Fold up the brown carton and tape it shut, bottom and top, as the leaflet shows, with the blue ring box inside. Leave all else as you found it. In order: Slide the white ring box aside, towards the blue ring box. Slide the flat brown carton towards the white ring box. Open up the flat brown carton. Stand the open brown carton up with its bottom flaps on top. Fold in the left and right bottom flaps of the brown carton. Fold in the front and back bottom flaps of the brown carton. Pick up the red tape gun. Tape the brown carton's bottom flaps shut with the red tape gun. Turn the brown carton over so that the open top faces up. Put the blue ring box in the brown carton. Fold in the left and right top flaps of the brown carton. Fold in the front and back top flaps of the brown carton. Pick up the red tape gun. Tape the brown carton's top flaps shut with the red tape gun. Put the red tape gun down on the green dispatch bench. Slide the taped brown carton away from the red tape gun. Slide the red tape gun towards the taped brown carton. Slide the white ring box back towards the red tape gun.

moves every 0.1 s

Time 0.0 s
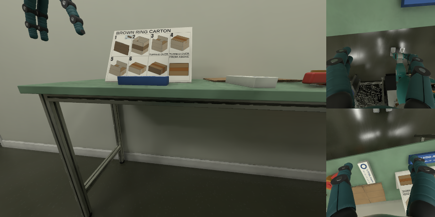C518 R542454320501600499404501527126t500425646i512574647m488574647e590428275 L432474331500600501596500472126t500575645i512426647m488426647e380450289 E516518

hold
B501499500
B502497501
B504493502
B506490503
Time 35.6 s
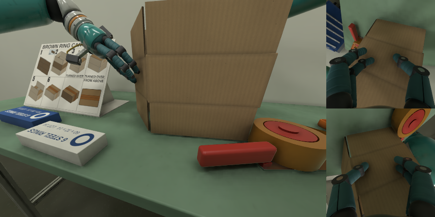C522 R545508328458569441550463422059t500463645i512538647m488541648e597458294 L479506328573568496470537588051t500537646i512461647m488477645e401492270 E492522

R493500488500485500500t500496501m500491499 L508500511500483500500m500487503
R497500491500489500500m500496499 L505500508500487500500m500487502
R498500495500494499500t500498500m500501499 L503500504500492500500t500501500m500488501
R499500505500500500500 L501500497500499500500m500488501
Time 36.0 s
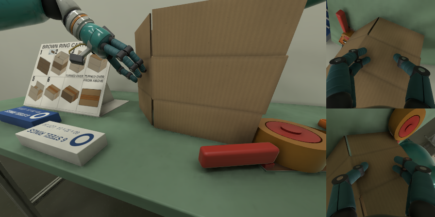C522 R544508326467569436559463429057t500463646i512538647m488536647e594458295 L480506331573568507457537583057t500538646i512461647m488468647e399493268 E492522

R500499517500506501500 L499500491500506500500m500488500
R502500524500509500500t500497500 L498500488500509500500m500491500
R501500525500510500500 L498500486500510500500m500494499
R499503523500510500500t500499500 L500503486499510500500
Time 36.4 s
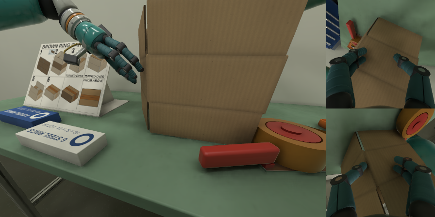C522 R544508335458569441550463421061t500459646i512538647m488538647e588460298 L480506325573568497469537588062t500539646i512461647m488457647e398493268 E492522

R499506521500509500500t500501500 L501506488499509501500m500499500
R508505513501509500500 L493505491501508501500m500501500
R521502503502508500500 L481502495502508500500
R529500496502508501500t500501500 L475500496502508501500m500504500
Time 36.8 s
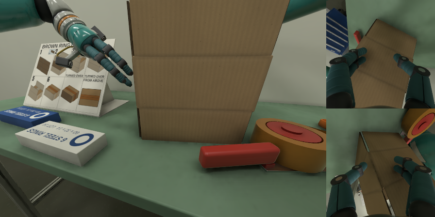C522 R550510340451570448539464415061t500460646i512538647m488538647e589462297 L474508321572569489480535591062t500539646i512461647m488458647e397493267 E492522

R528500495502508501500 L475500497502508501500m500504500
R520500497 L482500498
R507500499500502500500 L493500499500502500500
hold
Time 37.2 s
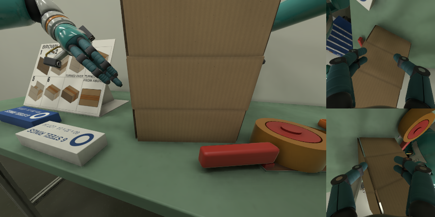C522 R556510339447570452534466412060t500460646i512538647m488538647e598461293 L468508320570569486486534593060t500539646i512461647m488461647e395492266 E492522

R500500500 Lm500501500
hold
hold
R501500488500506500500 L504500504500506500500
